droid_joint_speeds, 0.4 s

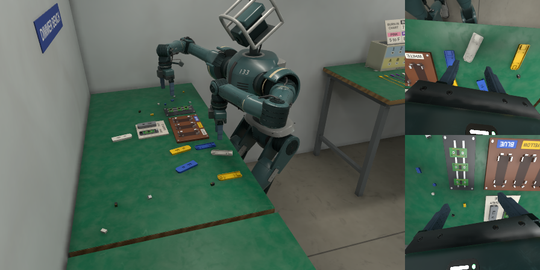R joints 131 81 -116 127 -76 98 -135, 329 -334 954, 0 0 -100, 0 100 0, 110. L joints 101 46 -92 136 -81 89 -115, 300 137 909, 1 0 -100, 41 91 1, 59. Torso joints 302. Base. Camera 906 1101 1560, -41 -76 -50, -87 49 -2

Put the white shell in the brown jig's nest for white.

[-0.06, 0.15, -0.03, 0.02, -0.15, -0.01, -0.12, 0.00, -0.36, 0.00, -0.29, 0.09, -0.58, -0.18, -0.34, 0.47, 0.000, 0.000, 0.000, 0.000]
